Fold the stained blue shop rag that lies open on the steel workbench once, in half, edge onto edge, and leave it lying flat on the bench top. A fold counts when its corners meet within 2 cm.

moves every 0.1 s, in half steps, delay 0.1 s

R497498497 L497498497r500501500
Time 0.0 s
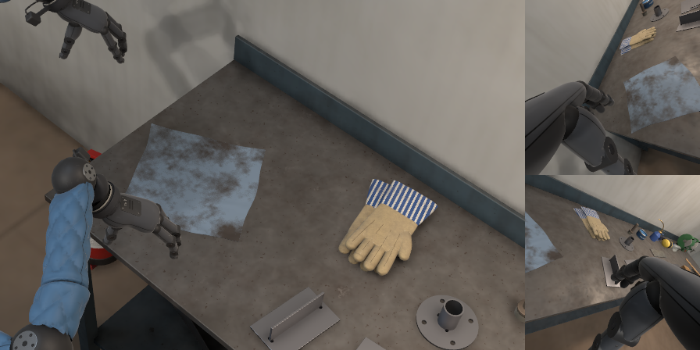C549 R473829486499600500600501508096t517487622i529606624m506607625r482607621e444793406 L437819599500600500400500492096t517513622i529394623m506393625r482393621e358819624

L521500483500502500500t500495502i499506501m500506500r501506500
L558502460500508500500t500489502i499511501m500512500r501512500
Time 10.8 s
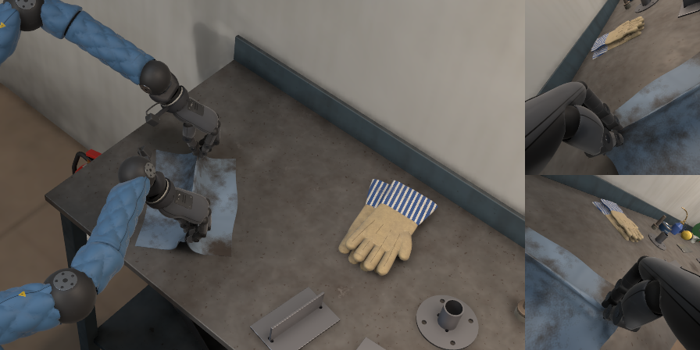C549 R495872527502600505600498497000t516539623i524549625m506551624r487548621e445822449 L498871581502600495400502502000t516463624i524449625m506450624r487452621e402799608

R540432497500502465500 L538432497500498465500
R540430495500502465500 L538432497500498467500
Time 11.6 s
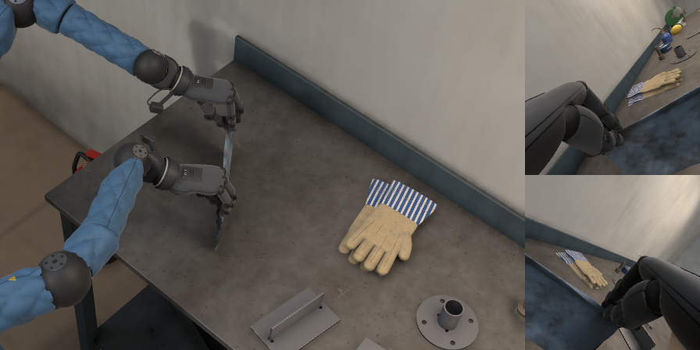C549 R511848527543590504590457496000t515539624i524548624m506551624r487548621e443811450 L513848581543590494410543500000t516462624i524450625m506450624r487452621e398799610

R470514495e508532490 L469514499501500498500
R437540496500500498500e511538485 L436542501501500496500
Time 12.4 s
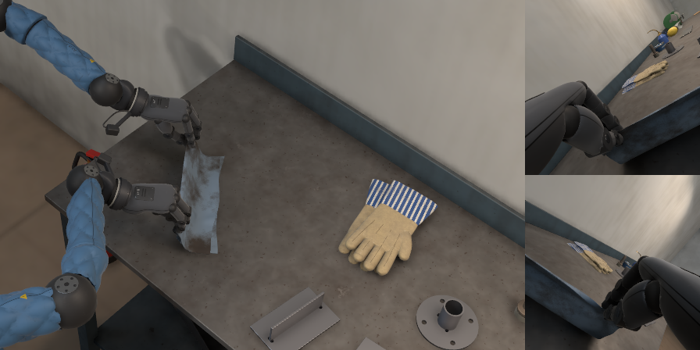C549 R486867528548588504588452495000t514539624i524548624m506551625r487548621e445825448 L489866581548587494412548500000t516462624i524450625m506450624r487452621e380813621

R430552498500500498500e491552514 L428552500500500498500e449534512
R436542499e489556513 L436544501e453532509
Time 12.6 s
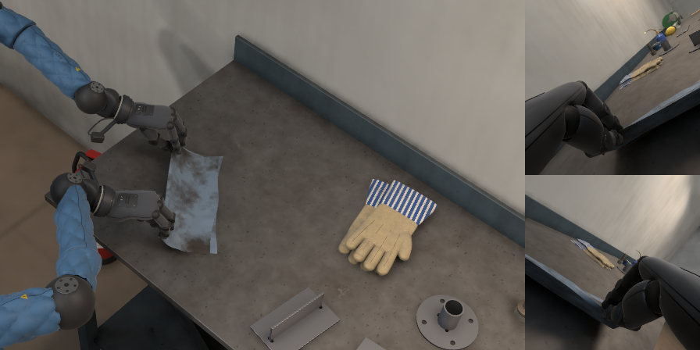C549 R478873528549587504587451495000t514539623i524548624m506551625r487548621e444828450 L481873582549587494413549499000t516462624i524450625m506450624r487452621e374817623

R446534496498500499500e489538513 L446534498500500500500e456530506
R458522497m500487493 L454522498500500498500
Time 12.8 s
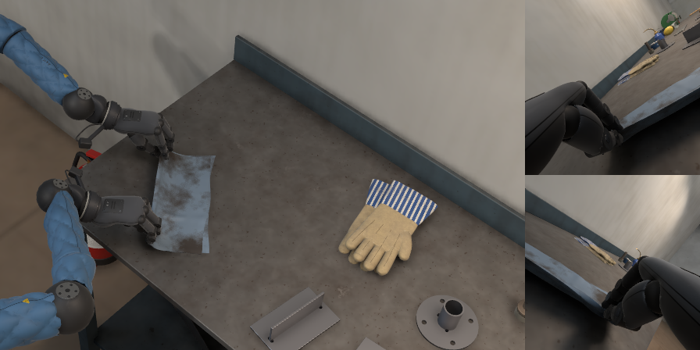C549 R472877528550587504587451495000t514539623i524549624m506552625r487548621e443835451 L475877582549587494413549499000t516462624i524450625m506450624r487452621e368821624

R475512498500500500500 L473512500
R491502498
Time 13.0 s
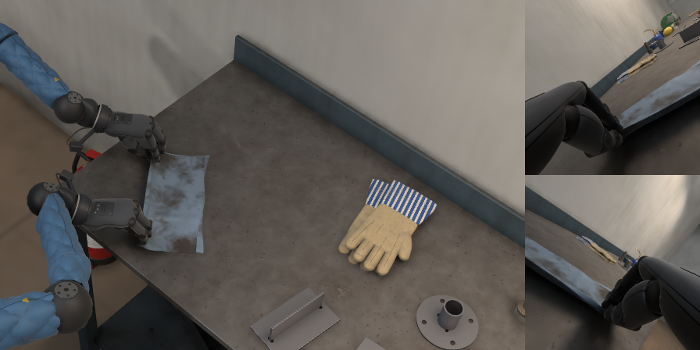C549 R468880528550586503586450495000t514539623i524548624m506552625r487548621e442837453 L470879582550586494414550499000t516462624i524450625m506450624r487452621e363825624

hold
hold
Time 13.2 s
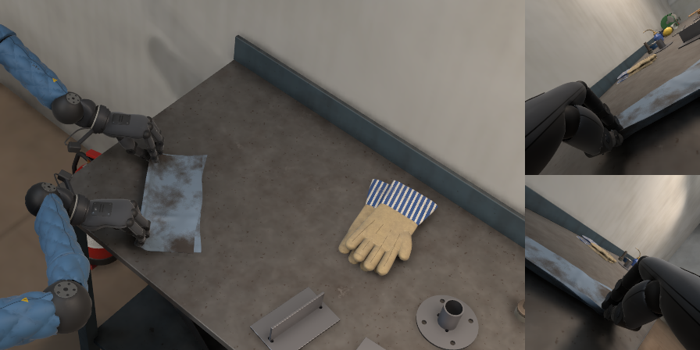C549 R467880528550586504586450495000t514540623i524548624m506552625r487548621e442837453 L470880582550586494414550499000t516462624i524450625m506450624r487452621e363825624

hold
R499496496
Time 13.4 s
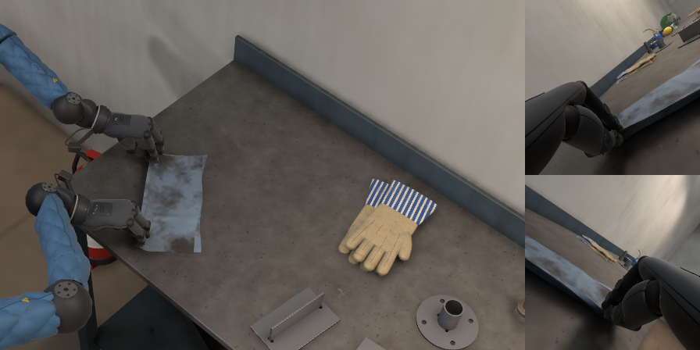C549 R468880528550586504586450495000t514539623i524548624m506552625r487548621e442837453 L470880582550586494414550499000t516462624i524450625m506450624r487452621e363825624

hold
hold
